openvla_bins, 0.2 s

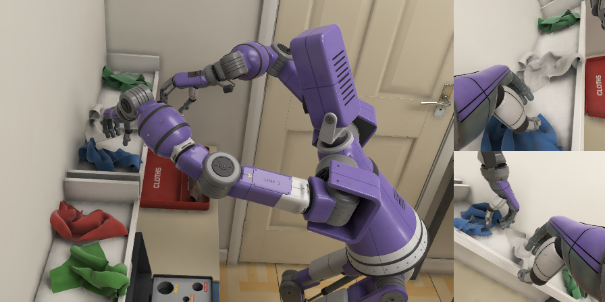R -161 -138 1619, -46 72 52, -89 -35 -29, 37, tips 15 21 124, 21 73 125, 4 73 125, -12 73 122. L -310 -41 1561, -12 77 62, 63 55 -55, 33, tips 15 -22 124, 21 -71 125, 4 -71 125, -13 -72 122. Base. Camera 1305, 9 -80 -59

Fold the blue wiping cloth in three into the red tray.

128 128 128 128 128 128 99 128 128 128 128 128 128 128 128 128 128 128 128 126 139 137 128 130 129 88 128 128 128 128 128 128 128 128 128 128 128 128 128 128 128
